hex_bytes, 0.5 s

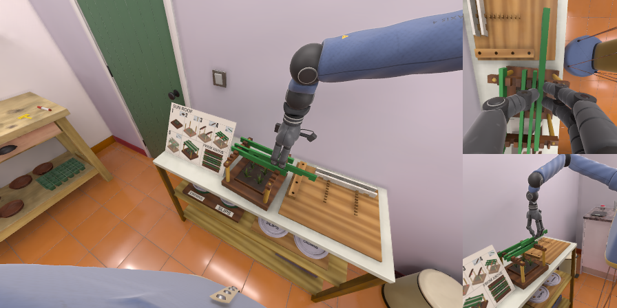R 193 494 462, -1 100 -2, -54 -2 -84, 4, tips 0 -12 176, 15 14 178, -15 14 178. Base. Camera 746, 0 71 71, 100 0 0

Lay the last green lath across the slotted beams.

3249AF83D7EE80384BFFF800800800800800800800800800800800800
